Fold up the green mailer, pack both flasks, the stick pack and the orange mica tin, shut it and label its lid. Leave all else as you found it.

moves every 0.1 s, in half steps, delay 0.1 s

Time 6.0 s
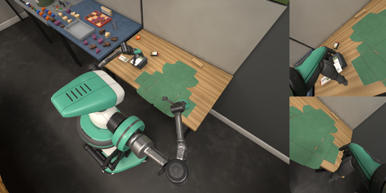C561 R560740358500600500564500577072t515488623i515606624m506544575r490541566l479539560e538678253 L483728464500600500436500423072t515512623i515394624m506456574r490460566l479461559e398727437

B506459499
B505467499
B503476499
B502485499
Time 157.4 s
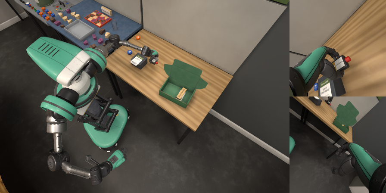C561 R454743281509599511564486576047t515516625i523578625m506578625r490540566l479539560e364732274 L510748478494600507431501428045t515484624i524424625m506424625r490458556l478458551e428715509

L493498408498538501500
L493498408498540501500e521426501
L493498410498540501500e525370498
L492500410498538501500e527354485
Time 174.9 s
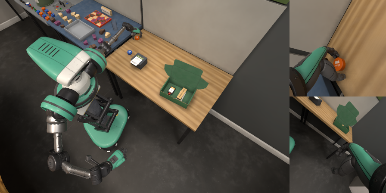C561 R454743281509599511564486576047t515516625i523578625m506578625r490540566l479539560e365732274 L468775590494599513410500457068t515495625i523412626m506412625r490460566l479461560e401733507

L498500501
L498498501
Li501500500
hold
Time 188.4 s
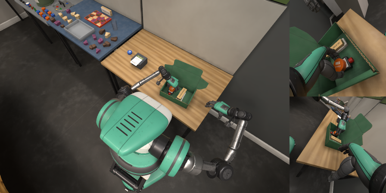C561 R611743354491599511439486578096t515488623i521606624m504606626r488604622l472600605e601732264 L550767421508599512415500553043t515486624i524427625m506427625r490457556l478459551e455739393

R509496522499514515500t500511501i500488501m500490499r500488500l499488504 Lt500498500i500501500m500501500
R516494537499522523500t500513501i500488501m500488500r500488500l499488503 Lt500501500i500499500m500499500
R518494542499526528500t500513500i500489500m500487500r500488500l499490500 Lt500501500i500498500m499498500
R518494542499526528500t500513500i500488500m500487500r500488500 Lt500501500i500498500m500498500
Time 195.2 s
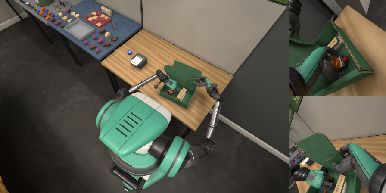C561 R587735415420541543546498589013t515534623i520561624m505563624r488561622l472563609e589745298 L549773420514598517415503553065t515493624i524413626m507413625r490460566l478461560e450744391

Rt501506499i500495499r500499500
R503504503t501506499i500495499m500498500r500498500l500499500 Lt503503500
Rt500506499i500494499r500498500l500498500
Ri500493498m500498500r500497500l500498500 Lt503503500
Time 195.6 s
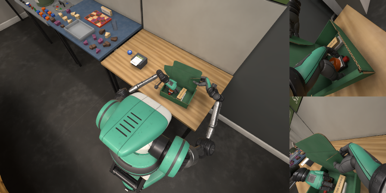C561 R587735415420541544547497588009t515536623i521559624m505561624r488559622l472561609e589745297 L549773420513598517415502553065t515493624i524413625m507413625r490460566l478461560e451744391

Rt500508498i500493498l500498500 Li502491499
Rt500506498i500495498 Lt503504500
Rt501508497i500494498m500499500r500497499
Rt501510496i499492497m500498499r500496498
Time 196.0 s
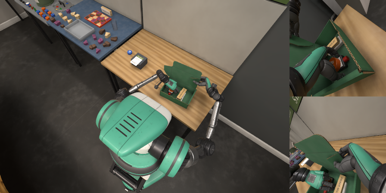C561 R587735415420541544547497588005t515538622i521557624m505559624r488557622l472559609e589745297 L549773420513598518415502553066t515493624i524413625m507413625r490460566l478461560e451744391

R504504505t501511496
R507506508t501512496i499491497m500497499l500498500 Li502491500
Rt501515494i500489496m500496499
Rt501518492i500488495m500496499r501496499
Rt502521491i499486495m500496499
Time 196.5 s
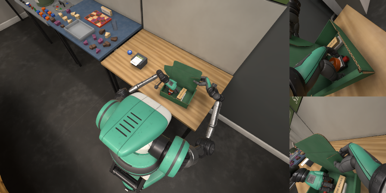C561 R588735415420541544547497588003t516539622i521557624m505557623r488556621l472557609e589745298 L549773420513598518415502553065t515493624i524413625m507413625r490460566l478461560e451744391

hold
Rt501521491i499485494m500494498r500496498l500499500 L498534501t503505500
R503508503498502501500t501522491i500484494r500495498l500498500 L497498499i503491500
R503508503498504501500m500493497 L497452497
R503510501498504501500 L494406494t500501500i502497500
R499510498498504501500 L484384490t498497500i498506501
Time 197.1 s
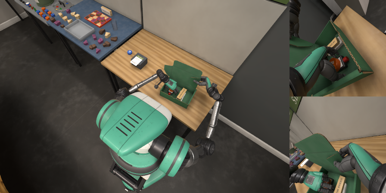C561 R588735416421541546549498587002t516539623i521556625m504556624r487555621l472555609e589745297 L548767419512598517415501553074t518498624i526404625m507413625r490460566l478461560e451741393

R499510498498504501500 L467394496496494499500i498508501
R500512500498506501500 L454408509489486497500t498497500i498506500
L444438529482478495500
Rt500523489l501498499 L442464540477472493500
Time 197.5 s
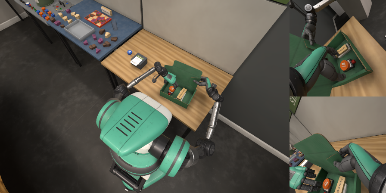C561 R588735416422540548552497586002t516539623i521556625m504556624r487555621l472556610e589746296 L540746419512598514412504547067t515494624i524412626m507413625r490460566l478461560e446737397

L442484547474470492500
L444488548474470492500
L444490548473470494500
L442488548475470494500
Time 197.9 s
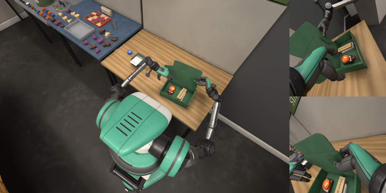C561 R588735416422540548552497586002t516539623i521556625m504556624r487555621l472555609e589746296 L528741428517599499405517526067t515494624i524412625m507413625r490460566l478461560e437738396

L442488548475470494500
L442488548474470492500
Rt499522490m500493497l500499500 L442488548474470492500
L442488547475470494500
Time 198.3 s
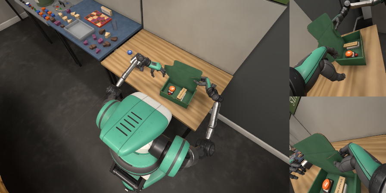C561 R588735416422540548552497586002t516539623i521556625m504556624r487555621l472555609e589746296 L517738437525596485403525501067t515494624i524412625m507413625r490460566l478461560e429738394

L444490546475470494500
L445490545477470493500
L462494531484480495500
L484496514
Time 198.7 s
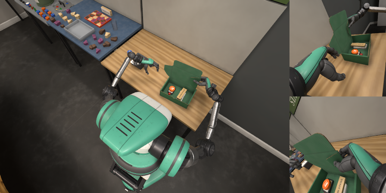C561 R588735416422540548552497586002t516539623i521556625m504556624r487555621l472555609e589746296 L505736446534591475407528476067t515494624i524412625m507413625r490460566l478461560e423737393

L499502503498498501500
hold
hold
Rt498522491m501492496
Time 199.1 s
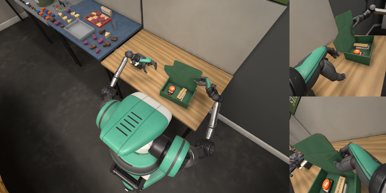C561 R588735416422540548552497586002t516538623i521555625m504556624r487555621l472555609e589746296 L504735446535590474408528474067t515494624i524412625m507413625r490460566l478461560e423737393

hold
L503500501
L505502503
hold
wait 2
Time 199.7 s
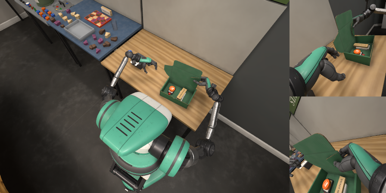C561 R588735416422540548552497586002t516538623i521555625m504556624r487555621l472555609e589746296 L505736447535590474408528474067t515494624i524412625m507413625r490460566l478461560e424737393

hold
Lt500503500i500496501m499498500r500501502
Lt500509501i499490501m499492501r500503518l502504509
Lt500515499i498488500m498486500r497482546l500495534
Rt497522490 Lt500514498i497490499m498484500r496443552l496465547
Li498492498r497438535l490436532
Lr500456509l493442508
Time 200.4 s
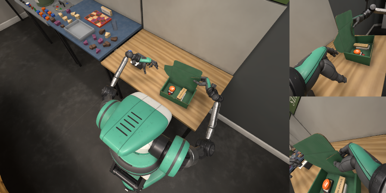C561 R588735416422540548552497586002t515538623i521555625m504556624r487555621l472555609e589746296 L505736447535590474408528474096t515509624i521398625m504397626r487427621l476444604e424737393

Lr501481498l498467494
Lr501491498
Ll500496498
Ll500498499
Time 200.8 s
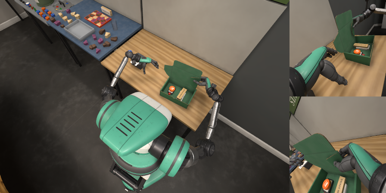C561 R588735416422540548552497586002t515538623i521555625m504556624r487555621l472555609e589746296 L505736447535590474408528474096t515512623i521394624m504394626r488395622l472398603e424737393

hold
Rt497521491m500491495l501498499
hold
hold
hold
hold
hold
hold
hold
hold
hold
Rt496521491m501491495l500499500
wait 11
Rt495521491m501490494
hold
hold
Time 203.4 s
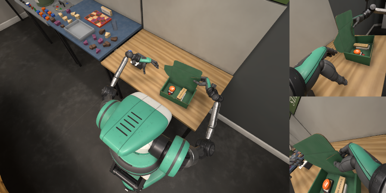C561 R588735416422540548552497586002t514538623i521555625m504555623r487555621l472555609e589746296 L505736447535590474408528474096t515512623i521394624m504394626r488394622l472396602e424737393

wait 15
L525496519495494497500t500492502i500503501m500502500r500502500l500502501
L550492538488486496500t500486501i500508501m500508499r500508500l500506503
Rt497521491i499486494l500499499 L564488548485482494500t500484501i500511501m500511499r500511500l500508504
L562490549487480494500i500512500m500511500r500511500
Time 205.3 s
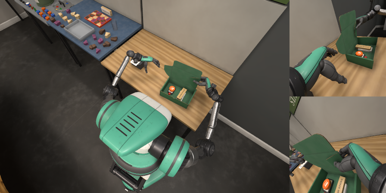C561 R588735416422540548552497586002t514538623i521555625m504555623r487555621l472555609e589746296 L511734451538588471410528467086t515501625i521401626m504399625r488399622l472400604e431735396

L562488549487480494500i500509500m500506500r500510500l500505502
L562490547487480494500i500504500m500505500r500504500l501506503
L562490547488480496500i500499500m500501500r500503500
L562490547488480496500i500501500m500504500
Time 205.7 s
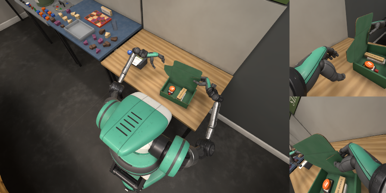C561 R588735416422540548552497586002t514538623i521555625m504555623r487555621l471555609e589746296 L524732461546583468417528453070t515494624i521411626m504409625r488410622l472407608e443730400

L566488541487482494500
L569492530490484495500
L571494504495488497500
L565498481497494499500
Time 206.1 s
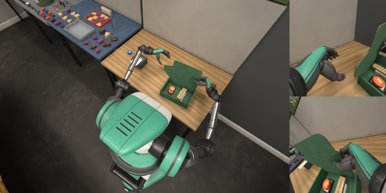C561 R588735416422540548552497586002t514538623i521555625m504555623r487555621l472555609e589746296 L537729468552579467424526441068t515494624i521412626m504412625r488411622l473409609e454725401

R500512500497504499500 L537500465
R500512500497508499500 L506502460e470534491
R497512499496518499500 L483502461
R497512497496524499500e503508470 L479502463
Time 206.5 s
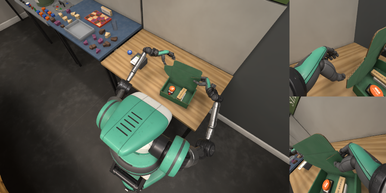C561 R588735416424540551555497584002t514538623i521555625m504555623r487555621l471555609e589747294 L543729460553578468425526440068t515494624i521412626m504412625r488411622l473409609e450730400

R497512497497518499500 L484500463
R500512500498506501500 L489500459t501501500
R501512502498498501500t498522491i500489495m501490494l501496499 L498502454
R501512502498494501500 L507502449
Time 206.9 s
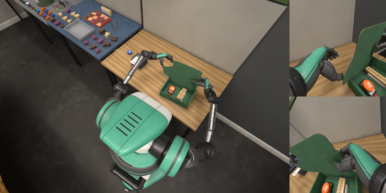C561 R588735416429541557562497578003t514537623i521554624m504555623r487556621l471557609e589747292 L540729452553578468425526440066t512493624i521412626m504412625r488411622l473409609e444736397

R501512504496490499500 L519502449t504503500
R501512504496488499500 L531502452t505502500
R503512503497488499500 L540502462
R503512503498488501500 L542500474t506501501
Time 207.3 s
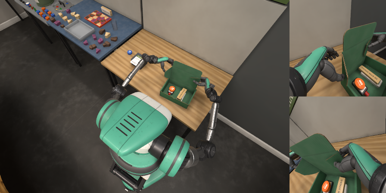C561 R588735416425541551555497583002t514537623i522554624m505555623r487555621l472555609e590745294 L544730442553578467424526440069t513496624i521412626m504412625r488411622l473409609e444739395

L529500484t505500501
L513500494t505498501
R500510500497500499500
Rt499522491i498488495m500491495r501497499 Lt504498500
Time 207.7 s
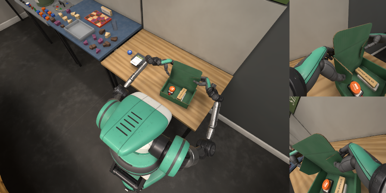C561 R588735416422541548552498586002t514537623i522554624m505554622r487555621l472554609e590745296 L548730439553578467424526440070t515497625i521412626m504412625r488411622l473409609e445739395

Lt504498500
R499508496503494497500 L504502494t504497500
R495506491510490492500 L504506488
R489508480519492487500 L498512482t503497500
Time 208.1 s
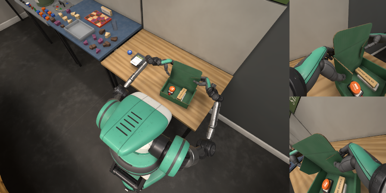C561 R588735415422541547549495587002t514537623i521555625m505554623r488555621l472554609e589745296 L548730439553578467424526440069t516496624i521412626m504412625r488411622l473409609e445740394

R482510472526498483500 L490516476t503497500
R481514466529500480500 L487520475
R481518466531500479500 L487522475
R480520471534498481500 L488526477t502498500
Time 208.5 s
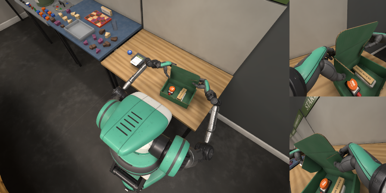C561 R585736410426541553545473585002t514537623i521555625m505555623r488554621l472554608e585752288 L546734434553578467424526440068t516495624i521412626m504412625r488411622l473409609e441743392

R480524471532500481500 L489528478t501498500
R482526472531500479500 L489530480
R483528474531500479500 L485524486
R486530475532500481500 L463496502504496501500
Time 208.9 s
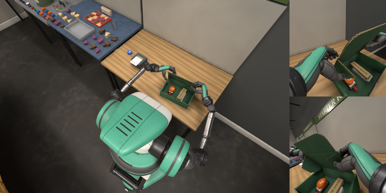C561 R581739404431538562539448576002t515537623i521555625m505554623r488554621l472553608e576760282 L544739430553578467424526440067t516494624i521412626m504412625r488411622l473409609e436747389

R486532477530500482500 L441462513509492503500t501499501
R491524486519500487500i499486494l501500500 L447442511516488510500t500499501
L470440504524482515500t499500500
L487440498526480517500t498501500
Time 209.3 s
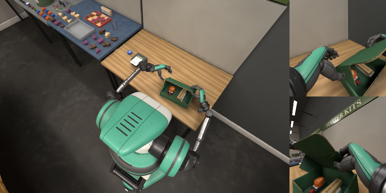C561 R579743400435534568533432565002t515537623i522555625m505555623r488554621l472554608e568765281 L534732431551583478427528437066t517493625i521412626m504412625r488411622l473409609e429743390

L490442495528478516500
L488442496528478516500t499501500
L489442497528478516500
L491444497528480516500
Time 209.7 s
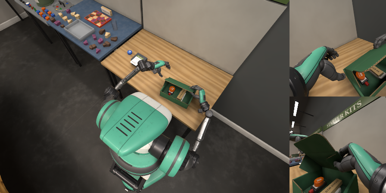C561 R579743400435534568533432565002t515537623i522555625m506554623r488554621l473554608e568765281 L531720431543590503435534432067t515494625i521412626m504412625r488411622l473409609e429737395

L498446492526480517500
L512448479526480515500
L533454466525482513500
Rt500522491 L560474451518488509500
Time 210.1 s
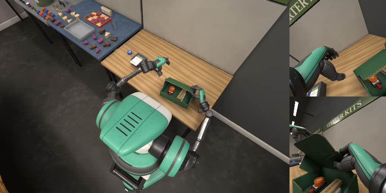C561 R579743400435534568533432565002t515537623i522555625m506554623r488554621l473554608e568765281 L531709429531591527441541430068t515494625i521412626m504412625r488411622l473409609e437730400

L582492442
L593506436
L588508440e582488494
L555506461500500500500
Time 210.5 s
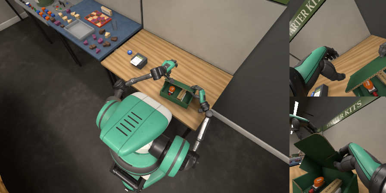C561 R579743400435534568533432565002t515537624i522555625m506554623r488554621l473554608e568765281 L547707417527590533442543430068t515494625i521412626m504412625r488411622l473409609e456727400

R501508504 L521502487
hold
hold
L501502502
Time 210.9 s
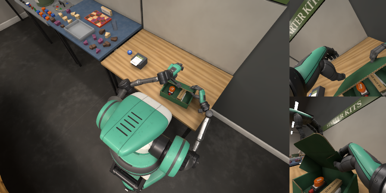C561 R579743400435534568533432565002t515537624i522555625m506554623r488554621l473554608e568765281 L551708414527590533443543430068t515494625i521412626m504412625r488411622l473409609e458726400

L504502499
L520506483
L539510464
L550512454
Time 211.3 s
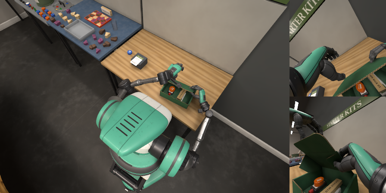C561 R579743400435534568533432565002t515537624i522555625m506554623r488554621l473554608e568765281 L554708411527590533443543430068t515494625i521412626m504412625r488411622l473409609e462727399

R503506503498502501500 L546512453
R504504507487502506500 L522518459
R506500511477500514500e540480487 L498528467
R506498513473500515500e547474489 L486532477498502501500
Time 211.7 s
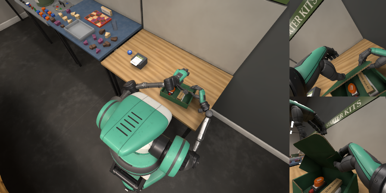C561 R579743401434534567534434567002t515537624i522554625m506554623r488555621l473554609e569764281 L561711403527590533442543430067t515494625i521412626m504412625r488411622l473409609e468727397

R506494511475500514500 L489532487497502503500
R504492507483502512500t503526489i498492496m499493495 L495530491495500504500t500505499
R503494503490502508500t505528488i499495497m499494496l501497499 L499530496495500504500
Ri499497498 L499522498t499508499
